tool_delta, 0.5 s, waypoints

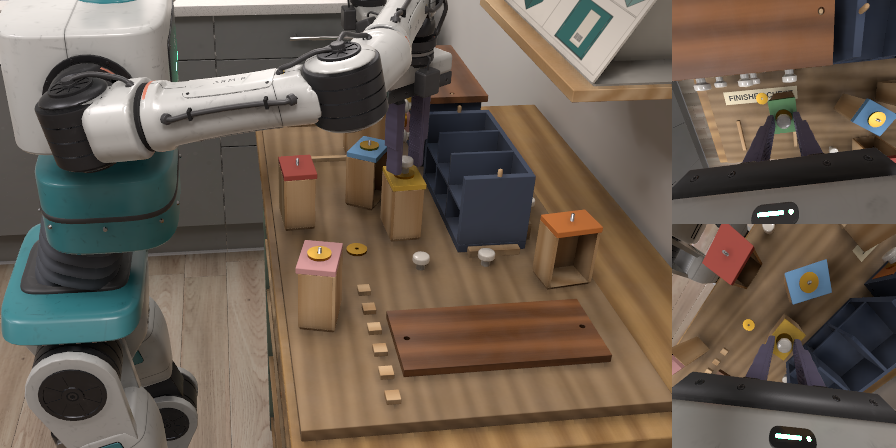R 116 582 1170, 0 100 1, 76 -1 65, 35. L 63 583 1449, 0 100 0, 18 0 -98, 35. Base. Camera 724, 1 51 86, 100 -2 0

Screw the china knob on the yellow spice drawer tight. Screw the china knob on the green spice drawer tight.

R501501498501500377500 L501500497500500377500 B500500500
